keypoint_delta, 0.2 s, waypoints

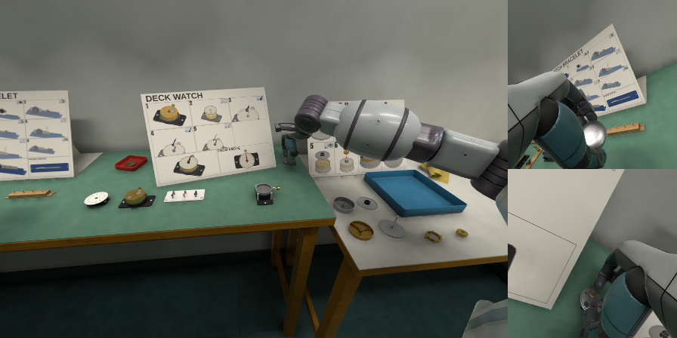R 136 391 713, 0 100 3, -11 -3 99, 19, tips 24 30 133, 25 86 135, 9 54 93. L -637 257 379, -25 91 32, 49 41 -77, 45, tips 21 -24 153, 29 -89 155, 6 -89 155. Camera 400, 0 52 85, 100 0 0

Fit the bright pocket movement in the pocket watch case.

R500500500499500515502501485t501510496i502487495m500500496 L500500500493494511507506489t501485498i500509498m501505498
